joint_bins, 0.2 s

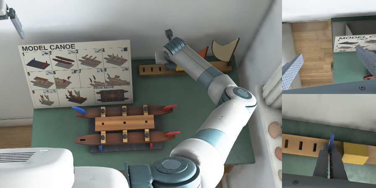R joints 43 40 -64 70 50 -59 36, 686 -388 43, 27 -2 -96, -10 -100 0, 5. L joints 74 30 -67 78 73 -101 44, 711 217 359, 0 0 -100, 0 -100 0, 128. Torso joints 901. Base. Camera -23 -158 1362, 41 -6 -91, -15 -99 0

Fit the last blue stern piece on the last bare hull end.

132 131 124 134 130 125 131 1 128 128 128 128 128 128 128 255 127 128 128 128
